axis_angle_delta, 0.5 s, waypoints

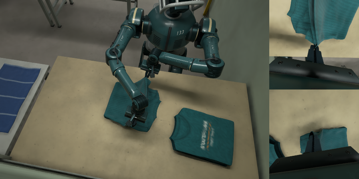R 625 -105 958, 17 -12 -98, -11 -99 11, 3. L 298 -83 956, 2 -14 -99, -5 -99 14, 4. Base. Camera 934 -39 1934, -47 -9 -88, -20 98 1

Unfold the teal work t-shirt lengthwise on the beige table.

right position: 0.0 0.0 0.0; rotation: -0.92 -0.37 0.10 0.4; gripper: 0.0
left position: 0.0 0.0 0.0; gripper: 0.5
base: -0.2 -2.6 0.0
